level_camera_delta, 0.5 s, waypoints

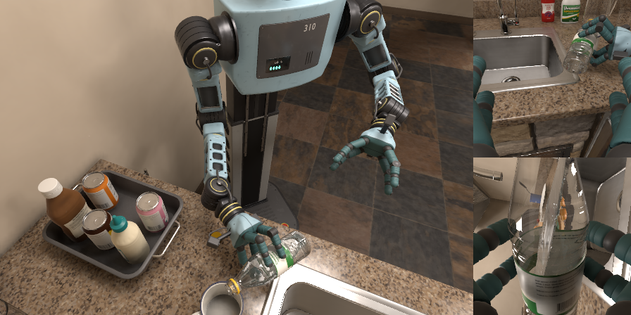R 76 591 214, 58 9 -81, -23 97 -6, 49, tips 20 -34 119, 19 31 116, -19 31 117, -19 -34 121. L 299 504 402, -54 17 -83, -84 0 54, 112, tips 19 66 131, 19 -66 131, -19 -66 131, -19 66 131. Camera 1608, 0 74 67, 100 0 0

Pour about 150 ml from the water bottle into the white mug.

R500497500506500493486t499515495i500478490m500478489r500523491 L500500500t500501500i500500500m500500499r500499500
